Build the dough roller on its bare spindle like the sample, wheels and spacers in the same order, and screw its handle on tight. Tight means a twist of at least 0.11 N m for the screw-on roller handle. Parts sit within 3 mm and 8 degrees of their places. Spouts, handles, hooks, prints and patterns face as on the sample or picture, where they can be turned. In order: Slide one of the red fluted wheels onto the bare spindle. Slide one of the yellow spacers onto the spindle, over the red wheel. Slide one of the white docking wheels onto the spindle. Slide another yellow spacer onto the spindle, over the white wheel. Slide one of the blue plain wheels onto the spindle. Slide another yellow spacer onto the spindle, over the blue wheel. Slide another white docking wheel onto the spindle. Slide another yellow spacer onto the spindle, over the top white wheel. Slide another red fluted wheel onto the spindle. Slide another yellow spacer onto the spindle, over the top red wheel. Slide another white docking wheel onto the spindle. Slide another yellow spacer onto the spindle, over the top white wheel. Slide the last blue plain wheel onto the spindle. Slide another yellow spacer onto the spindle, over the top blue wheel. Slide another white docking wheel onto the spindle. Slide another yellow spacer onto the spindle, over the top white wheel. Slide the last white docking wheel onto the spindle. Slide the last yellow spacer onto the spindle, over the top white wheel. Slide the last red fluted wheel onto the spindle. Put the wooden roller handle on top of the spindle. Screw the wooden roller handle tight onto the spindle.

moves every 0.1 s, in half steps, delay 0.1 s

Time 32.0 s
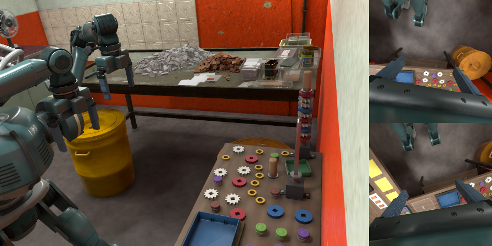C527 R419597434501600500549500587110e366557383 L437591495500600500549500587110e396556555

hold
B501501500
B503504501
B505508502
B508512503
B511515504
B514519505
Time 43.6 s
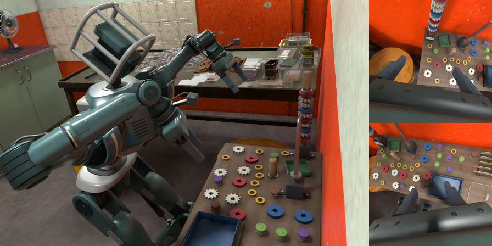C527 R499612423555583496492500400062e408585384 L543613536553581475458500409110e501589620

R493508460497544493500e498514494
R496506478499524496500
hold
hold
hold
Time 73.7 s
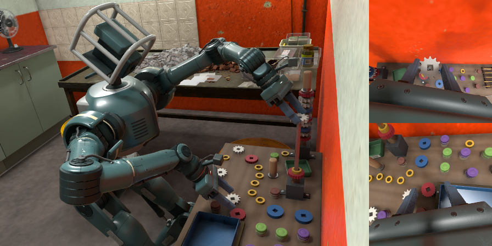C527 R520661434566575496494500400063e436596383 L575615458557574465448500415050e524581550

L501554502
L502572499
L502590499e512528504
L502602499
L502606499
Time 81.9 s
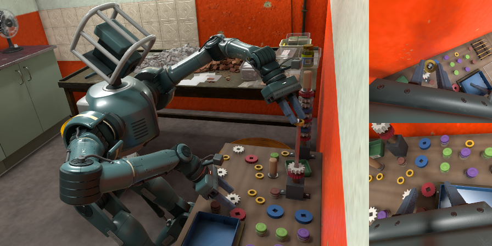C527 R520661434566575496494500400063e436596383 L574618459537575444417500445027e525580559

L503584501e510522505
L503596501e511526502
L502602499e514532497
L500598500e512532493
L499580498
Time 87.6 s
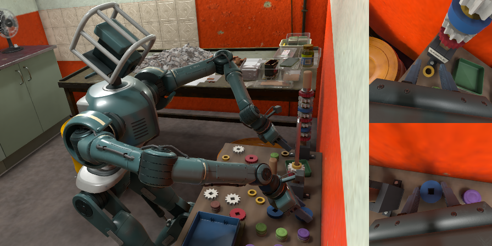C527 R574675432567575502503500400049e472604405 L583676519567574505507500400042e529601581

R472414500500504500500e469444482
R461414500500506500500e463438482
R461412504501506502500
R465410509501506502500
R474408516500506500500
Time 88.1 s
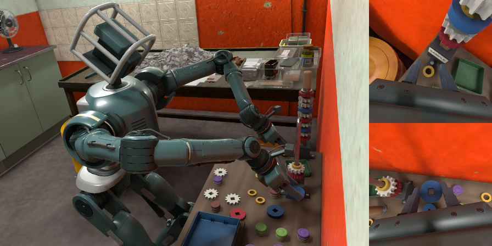C527 R565651432567574499498500400049e462589400 L583676519567574505507500400042e529601581

R483406522500508500500
R491406527500508500500e493450522
R497406531500508500500e498450529
R500406534500508500500e501456532
R503408535500506500500e505460536
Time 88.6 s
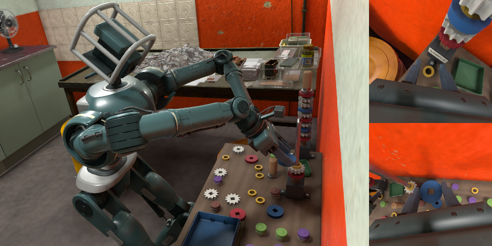C527 R561625440567574494491500400049e460576406 L583676519567574505507500400042e529601581

R514414542498506501500
R528426549498506501500
R543450556500504500500
R553472555499504498500
R547492544
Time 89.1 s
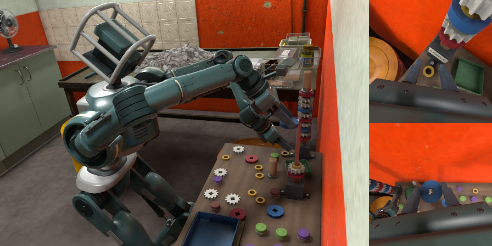C527 R568606453565575491486500401049e469571422 L583676519567574505507500400042e529601581

R533500530
R518500514
hold
hold
hold
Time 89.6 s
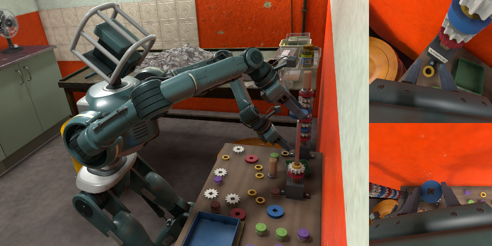C527 R574606458566574490485500401049e473572427 L583676519567574505507500400042e529601581

hold
R503506501 L497512499
R506512504 L494522496
R506520504 L497528497
R501524502 L498528501
R500528500 L500522500
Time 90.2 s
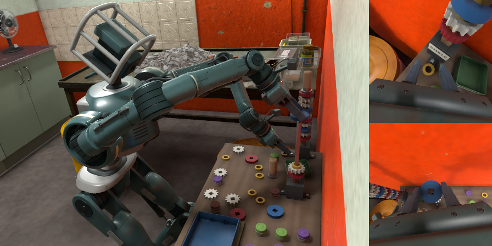C527 R575609459566574490485500401049e474573427 L582681519567574505507500400042e530604580

R499536498 L500512500500500500482
R499550498 L500506500
R498566501
R500580500
R499594498501498502500e512526491
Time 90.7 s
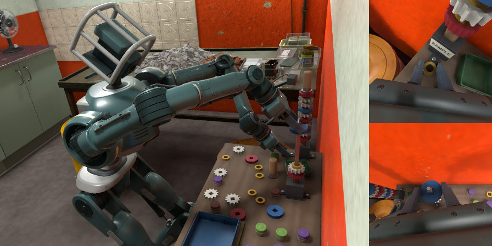C527 R575623459566574490485500401049e475578424 L582684519567574505507500400028e530605580

R498596501
R498592501 L500500500500500500494
R498578501
R498556501
R498534501
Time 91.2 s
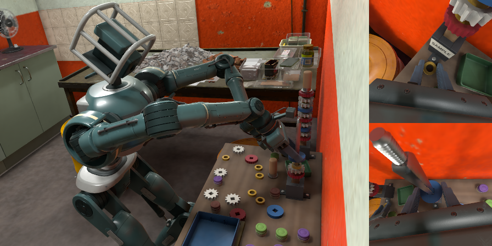C527 R575648459566575491486500401049e479586423 L582684519567574505507500400028e530605580

R500518500500500500514
hold
hold
hold
hold
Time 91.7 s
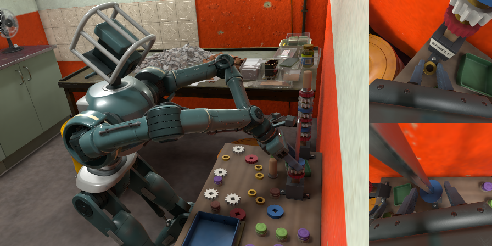C527 R575650459566575491486500401063e479587423 L582684519567574505507500400028e530605580

R500500500
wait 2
R475496503 L499482498
R451494506 L499460496
R429496506500490500500e466468466 L498436488e494464500
R417508506501478502500e455472451 L496420478e492456490
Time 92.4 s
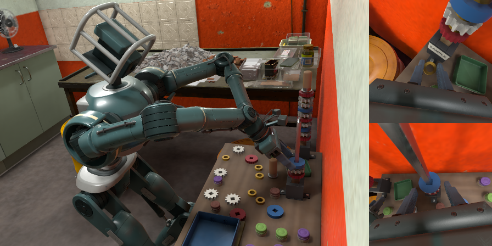C527 R566649460566574492489500401063e475583419 L582676517567574505507500400028e530601580

R418518504501470502500e453488443 L494412462e495454481
R426524503502464499500e454502441 L492410452
R434530500502462499500 L493406447501506502500
R439532498501462502500 L492408445500512500500
R442534499501462502500 L494408445500518500500
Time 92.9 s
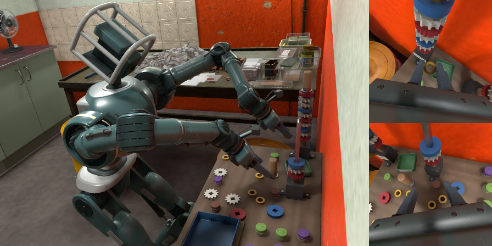C527 R546656460565574514522500402063e462583403 L581650504567575502503500400028e528589574

R442534499502462499500e458536447 L493408443502524499500
R442536499502462499500e457552444 L490406442502528499500
R441536497501462502500e457554450 L490408442500530500500
R439540498500464500500e456546459 L492410441498532501500
R443542496500468500500e462542468 L492412439499530498500
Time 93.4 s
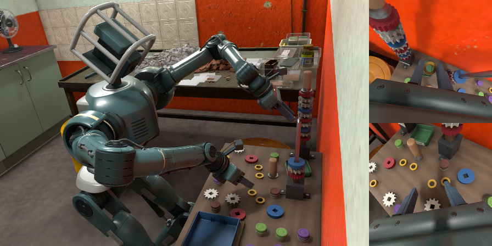C527 R530666459556574536554500416063e451595390 L579625488565575485477500403028e525580569

R456542498500476500500e471540475 L491418431499530498500
R472536500500486500500e486530486 L489430421500528500500
R487522501 L489454414500524500500
L490476412500520500500
L492494430500512500500
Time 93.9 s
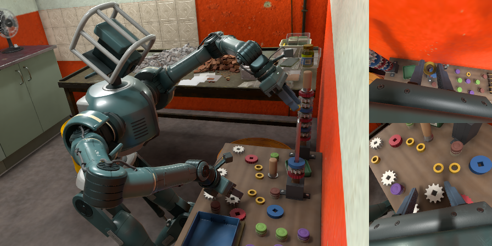C527 R523674459551574543564500423063e447602386 L576609466559575470454500411028e523577555

L494500451499506498500
R500500500 L495502476
hold
hold
hold
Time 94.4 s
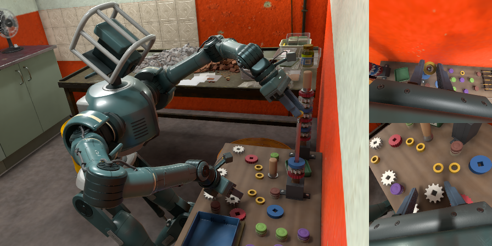C527 R523674459551575542564500423063e447601386 L575609460559574468452500412028e522577549

R503524497 L502506495
R504546494 L503512490
R503542497 L503518492
R500522500500500500484 L501520497
L500526500
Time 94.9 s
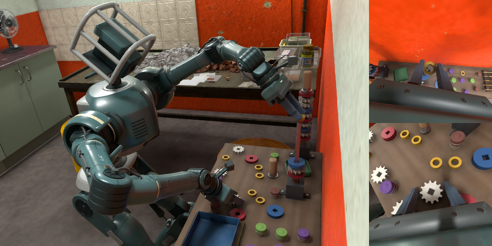C527 R524681458551575542564500423057e448607386 L576613458559574468452500412028e523579548

L501532502
L501546502
L500560500
R500502500500500500494 L502576499e510522503
L502586499
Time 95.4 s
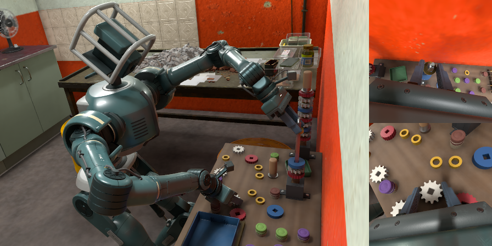C527 R524681458552575542564500423051e448607386 L576627458559574468452500412028e525584549

L500588500
L500588500
L500572500
L500554500
L499530498
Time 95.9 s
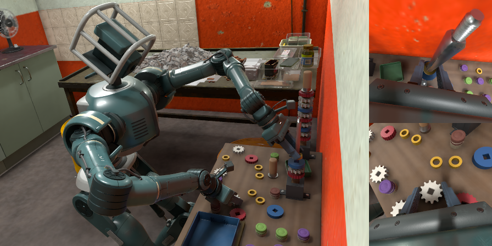C527 R524681458551575542564500423051e448607386 L575649458559574468452500412028e528592548

L500516500500500500513
L502506499
hold
L500500500
hold
hold
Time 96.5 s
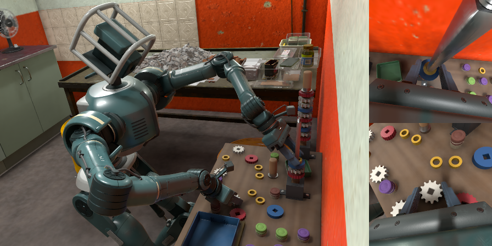C527 R524681458551575542564500423051e448607386 L576650458559574468452500412041e529594548

R500484500 L482496509
R502462499e497468503 L462494523
R513436499 L447496542500504500500
R522422502 L442504555500510500500e501482564
R533412502 L447518568500518500500e499488582
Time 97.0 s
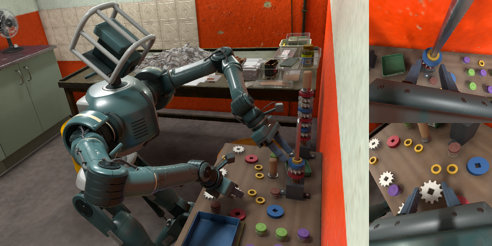C527 R526669458551575542564500423051e447598387 L565650466558574466448500414041e529590558

R539406502 L454528575501524502500
R546404502500504500500 L463538583501528502500
R547406499500510500500 L471544582500530500500
R547406499500514500500e513456523 L474550578500530500500
R548406501500518500500e515450528 L477554573500530500500
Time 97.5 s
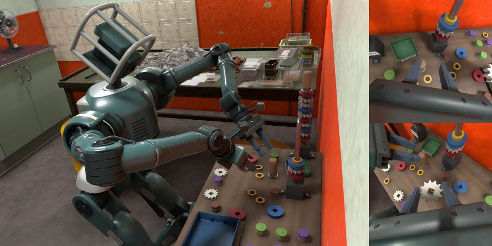C527 R538643458554575539559500419051e449587392 L555660488547574452428500431041e527595586

R549406500500522500500e515450533 L481562561500526500500
R549408498500524500500 L487566544500520500500
R551408498499526498500 L494556524501512502500
R553408499499526498500 L497542510501506502500e502516499
R562416500499524498500 L501522502
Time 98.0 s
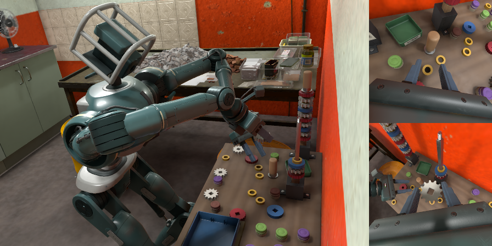C527 R551617458561575526539500408051e454575402 L551675498538574445418500443041e524603597

R573428500499522498500 L500508500
R582452501500518500500
R584474500500514500500
R569492501499510498500
R548500501
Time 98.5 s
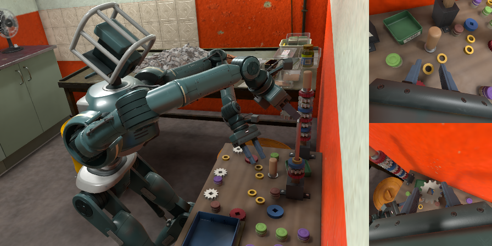C527 R571606459564575517525501403051e468573418 L551676499538574445418499443041e524604597

R525502499 L500500500
hold
hold
hold
R501506502 L501522497
R504512505 L500542496
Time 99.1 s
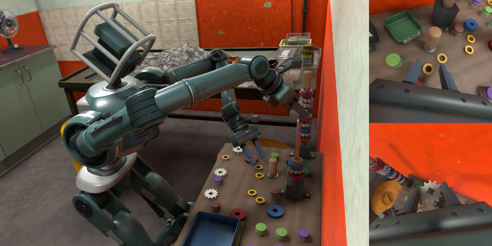C527 R574606459565574516524500403051e470574420 L551677498538574445418500443041e525605596

R504518505 L501536497
R501522502 L500520500500500500483
R497524499
R499530498 L500502500
R500544500
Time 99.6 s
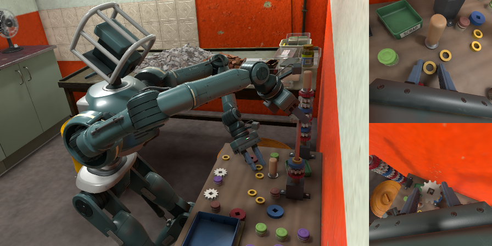C527 R575612460565574516524500403051e471576419 L551684498538575445418500443027e525609595

R498560501e504510494
R498572501
R500580500 L500500500500500500496
R500586500501502502500
R497584499
